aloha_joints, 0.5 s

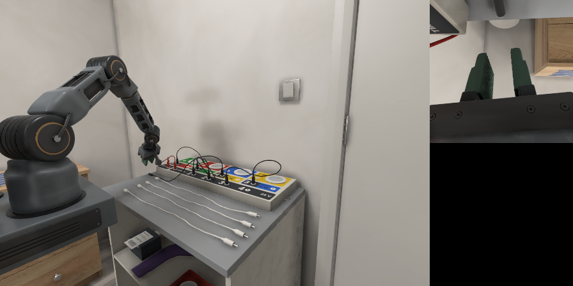R joints -25 46 98 68 30 52, 515 309 864, 12 58 -81, -99 -1 -16, 26. Torso joints 512. Base. Camera -15 -639 1140, 74 65 -18, 66 -75 -3
[-0.435, 0.801, 1.715, 1.194, 0.530, 0.909, 0.27, 0.512, 0.000, 0.000, 0.000]

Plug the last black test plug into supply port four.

[-0.435, 0.849, 1.701, 1.256, 0.517, 0.835, 0.18, 0.512, 0.000, 0.000, 0.000]
